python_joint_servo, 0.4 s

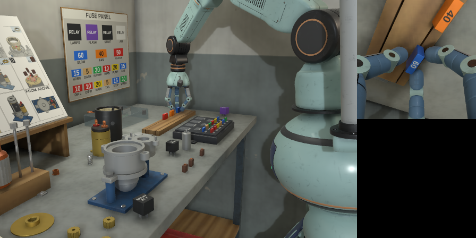R joints 32 52 72 5 48 -35, 510 -329 38, 1 0 -100, 100 1 1, 23, tips 0 -20 147, 17 10 147, -17 10 146. Torso joints 282. Base. Camera -36 836 329, 41 -88 -26, -91 -42 0
arm.servo_j([0.552, 0.916, 1.265, 0.093, 0.842, -0.615])
arm.gripper.move(0.023)
arm.move_thumb(0.000, -0.020, 0.147)
arm.move_index(0.017, 0.010, 0.147)
arm.move_middle(-0.017, 0.010, 0.146)
torso.move(0.282)
base.move(0.000, 0.000, 0.000)

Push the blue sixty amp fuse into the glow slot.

arm.servo_j([0.552, 0.915, 1.266, 0.093, 0.841, -0.615])
arm.gripper.move(0.009)
arm.move_thumb(0.000, -0.011, 0.147)
arm.move_index(0.010, 0.005, 0.147)
arm.move_middle(-0.010, 0.006, 0.146)
